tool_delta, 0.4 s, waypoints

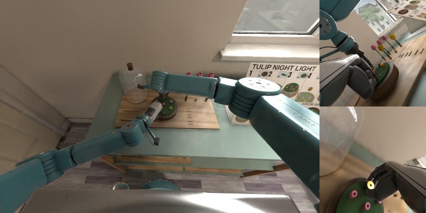R 24 485 427, 0 100 0, 37 0 93, 23, tips 15 27 124, 25 65 125, 6 66 124. L 2 495 334, 25 84 49, -37 55 -75, 0, tips 21 -44 80, 18 -43 123, 6 -43 74. Base. Camera 549, 0 80 59, 100 0 0

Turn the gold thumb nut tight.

R500500502501500406499t500501500i500500500m500500500 L498508509498499500500t500500500i502510495m501500501 B500500500
